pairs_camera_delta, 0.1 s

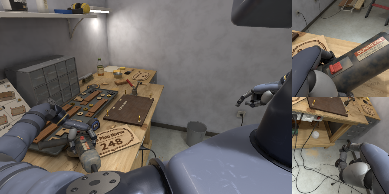R 424 53 627, -4 89 45, -55 -40 74, 0, tips 33 78 94, 29 110 121, 5 40 64, -10 38 59, -22 37 54. L -254 213 671, 17 98 3, -89 17 -42, 48, tips 17 -13 124, 19 -77 125, 3 -74 125, -13 -77 121, -28 -91 109. Base. Camera 586, 4 -89 -45

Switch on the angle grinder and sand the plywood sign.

R: position x=+3 y=+1 z=+0 rotation rx=+0.1 ry=+0.0 rz=+0.1 thumb thumb_x=+0 thumb_y=+0 thumb_z=+0 index index_x=+0 index_y=+0 index_z=+0 ring ring_x=+0 ring_y=+0 ring_z=+0 little little_x=+0 little_y=+0 little_z=+0 | L: position x=+3 y=-5 z=-1 rotation rx=-0.5 ry=+0.5 rz=+0.1 grip=-15 thumb thumb_x=+0 thumb_y=-33 thumb_z=-8 index index_x=+1 index_y=+19 index_z=-4 middle middle_x=+1 middle_y=+8 middle_z=-2 ring ring_x=+0 ring_y=+4 ring_z=-1 little little_x=+0 little_y=+2 little_z=+1 | base forward=+0 left=+0 turn_left=+0.0
